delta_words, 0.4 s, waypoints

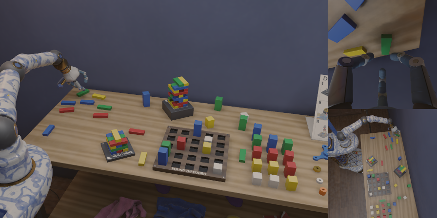R -456 861 1577, 34 85 40, -40 -25 88, 44, tips 0 -31 146, 25 15 146, -25 15 146. Base. Camera 915, 0 54 84, 100 0 0

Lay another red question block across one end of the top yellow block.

R right 1 down 8 away 15 tipaway 2 tipright 2 open 3t500499501i502501501m499501501 B500500500
